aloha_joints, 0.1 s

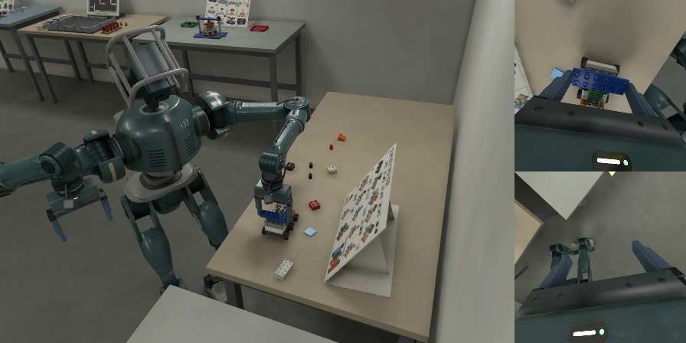R joints 140 69 -110 104 -66 112 -143, 370 -361 306, 0 0 -100, 0 -100 0, 110. L joints 99 42 -100 102 96 -85 1, 459 175 99, 0 0 -100, -86 -52 0, 95. Torso joints 304. Base. Camera 1295 -411 996, -69 44 -58, 58 81 -7
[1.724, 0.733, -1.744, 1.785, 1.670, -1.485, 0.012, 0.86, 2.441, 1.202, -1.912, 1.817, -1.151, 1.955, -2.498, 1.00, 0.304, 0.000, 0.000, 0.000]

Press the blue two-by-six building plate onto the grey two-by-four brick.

[1.722, 0.734, -1.744, 1.788, 1.666, -1.480, 0.014, 0.77, 2.440, 1.202, -1.912, 1.817, -1.151, 1.955, -2.498, 1.00, 0.304, 0.000, 0.000, 0.000]
